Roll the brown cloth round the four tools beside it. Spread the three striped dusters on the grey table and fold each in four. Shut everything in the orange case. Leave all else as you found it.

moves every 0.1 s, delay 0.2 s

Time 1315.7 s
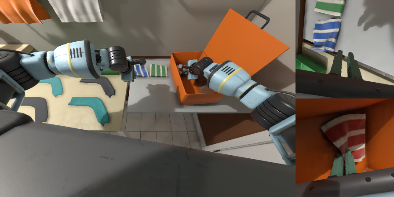C557 R566620385494576565493435576006e598564280 L479603358515587548501548412013e400546306 E509557

R500503500499500500503
R500501500499500500495
R500501500499500500500
R500499500499500500504
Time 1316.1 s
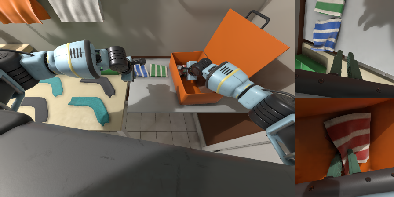C557 R566622385494577564493436577011e597564281 L479603358515587548501548412013e400546306 E509557

R500499499499500500500
R500500497498500499500
R501499495497500499500
R501499494497500500500
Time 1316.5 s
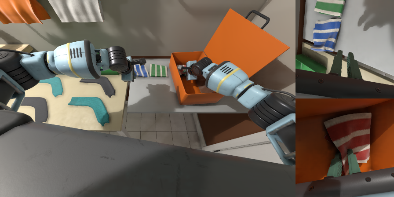C557 R565622385494578562492437578015e597564281 L479603358515587548501548412013e400546306 E509557

R501500493497500500500
R500500493497500500503
R500499493497500500500
R501498493497500500504
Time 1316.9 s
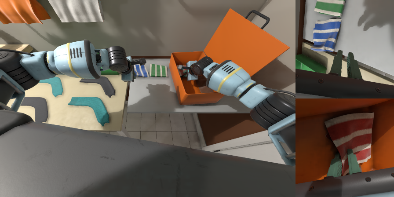C557 R566621382495581559492441580015e598563280 L479603358515587548501548412013e400546306 E509557

R501498492497500500500
R501498492497500500500
R500496492497500499500
R500493493497500499500
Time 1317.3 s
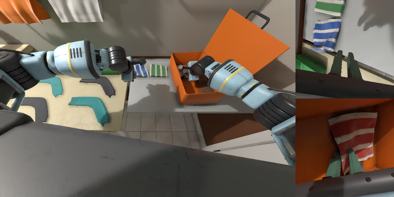C557 R566621379495583555492445583019e601562279 L479603358515587548501548412013e400546306 E509557

R500489494498500500503
R500486495498500500504
R500484495498500500500
R499483495498500500500
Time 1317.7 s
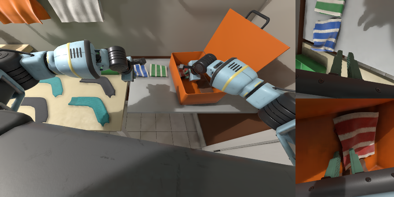C557 R566617376496585552492448585023e603560279 L479603358515587548501548412013e400546306 E509557

R499482495498500500500
R499481495e505487501
R499479495499500500500
R499476495499500500500
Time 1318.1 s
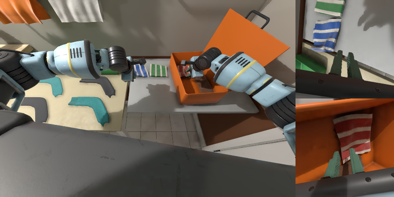C557 R566610373496587550492450586023e605555279 L479603358515587548501548412013e400546306 E509557

R497475495499501500500
R497474495499501500500
R497474495
R498475495499500500500
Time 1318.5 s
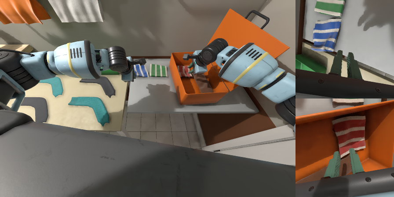C557 R565600371496587549492451587023e607550279 L479603358515587548501548412013e400546306 E509557

R498480496
R498485497
R499493498
R500497500
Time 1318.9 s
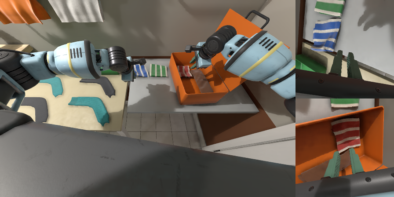C557 R564590369496588548492452587023e608547279 L479603358515587548501548412013e400546306 E509557

hold
hold
hold
R499499499 L502500502500501502500
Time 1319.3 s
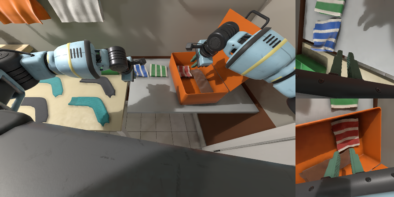C557 R564589369496588548492452587023e608546279 L479603358515587548501548412013e400546306 E509557

R499498497500500500504 L505500504501504504504
R500496495 L508499506502507506500
R500494493 L510499508503509508507
R499493492 L512499509503511509500
R499493491500501500504 L512499509503512509504
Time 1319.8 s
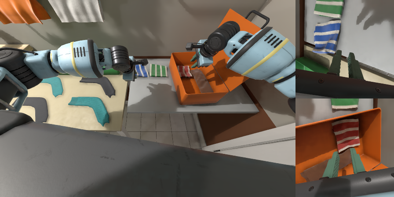C557 R564587367496588548492452587027e609546278 L482603360512587548492550414020e405545308 E509557

R498493491 L513498510503512509500
R498493491 L513498510503512510504
R499492491 L513499510503512510500
R499492491499500500505 L513499510503512510504
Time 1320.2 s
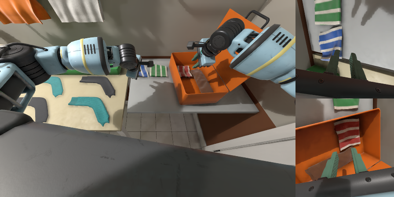C557 R563584363497588548493452587031e611545277 L487602365509586550470551419028e412543311 E509557

R498492492 L513498510503512510500
R498493492500500501500e505494497 L512498510503512509504
R499493491 L512499510503511509500
R499493490500500500504 L513499509503511510504
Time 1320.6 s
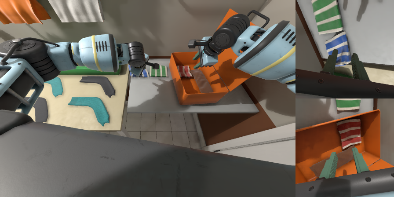C557 R562581360497588547493453588036e613543275 L493602369506585553448547429036e420541313 E509557

R498493490 L514499509504512510500
R498495490500501500500 L513500510503512509504e518494502
R498496489501501500500 L512502510503512510500
R498498487501500500503 L512503510503512510503
